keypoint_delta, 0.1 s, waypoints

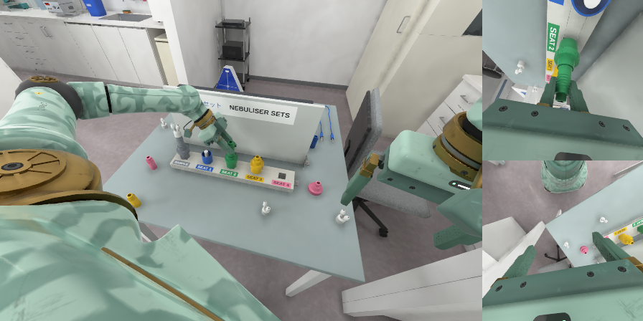R 216 246 114, 0 100 0, -85 0 53, 110. L -34 450 465, 60 79 -14, 23 -1 97, 25. Base. Head 39 48. Camera 576, 0 74 67, 100 0 0

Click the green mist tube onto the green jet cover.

R499500500501499500501499500 L499499499500499494504499510 B500500500
